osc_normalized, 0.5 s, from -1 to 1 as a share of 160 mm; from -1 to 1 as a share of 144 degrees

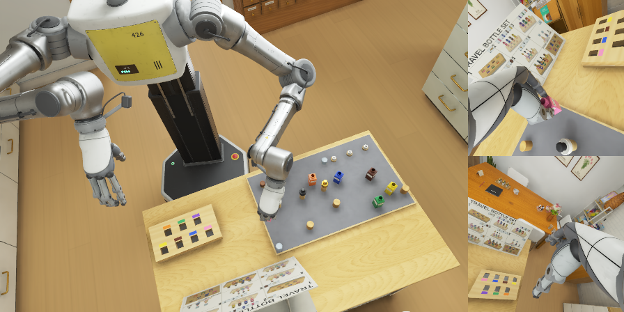R 562 11 548, 0 0 -100, 100 0 0, 104, tips 9 -10 133, 25 112 135, 7 113 135, -11 113 131. L 528 357 113, 0 1 -100, -92 40 0, 11, tips 15 -31 134, 16 -68 135, 7 -48 68, -11 -47 60. Base. Camera 951 365 1253, -51 -9 -86, 5 99 -13

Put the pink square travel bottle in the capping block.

[0.002, 0.000, -0.001, 0.000, 0.000, 0.000, -1.00, 0.000, 0.000, 0.000, 0.000, 0.000, 0.000, 0.000, 0.000, 0.000, 0.000, 0.000, 0.000, 0.069, -0.589, 0.010, -0.001, 0.001, -0.145, 1.00, 0.000, 0.000, 0.000, 0.000, 0.000, 0.000, 0.000, 0.000, 0.000, 0.000, 0.000, 0.000, 0.000, 0.000, 0.000]
